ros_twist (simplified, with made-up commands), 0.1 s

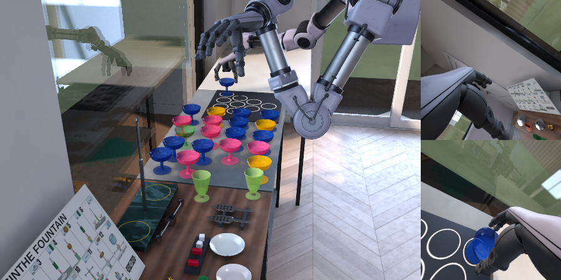R 559 -600 84, 0 0 -100, 97 -26 0, 83, tips 15 -2 125, 25 96 126, 5 96 126, -11 40 66, -27 38 59. L 387 465 476, 10 57 -81, -68 -56 -48, 96, tips 15 12 123, 26 -105 124, 5 -106 125, -16 -106 122, -40 -102 103. Base. Camera 209 1433 762, 19 -88 -44, -98 -20 -1

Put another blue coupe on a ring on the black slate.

right_twist: {linear: {x: -0.054, y: 0.083, z: 0.082}, angular: {x: 0.00, y: -0.01, z: 0.22}}
right_gripper: {position: 0.087}
right_thumb: {thumb_x: 0.002, thumb_y: -0.020, thumb_z: -0.003}
right_index: {index_x: -0.001, index_y: 0.014, index_z: 0.000}
right_middle: {middle_x: 0.000, middle_y: 0.015, middle_z: 0.001}
right_ring: {ring_x: 0.000, ring_y: 0.000, ring_z: 0.000}
right_little: {little_x: 0.000, little_y: 0.000, little_z: 0.000}
left_twist: {linear: {x: 0.000, y: 0.000, z: 0.000}, angular: {x: 0.00, y: 0.00, z: 0.00}}
left_gripper: {position: 0.096}
left_thumb: {thumb_x: 0.000, thumb_y: 0.000, thumb_z: 0.000}
left_index: {index_x: 0.000, index_y: 0.000, index_z: 0.000}
left_middle: {middle_x: 0.000, middle_y: 0.000, middle_z: 0.000}
left_ring: {ring_x: 0.000, ring_y: 0.000, ring_z: 0.000}
left_little: {little_x: 0.000, little_y: 0.000, little_z: 0.000}
cmd_vel: {linear: {x: 0.000, y: 0.000}, angular: {z: 0.00}}
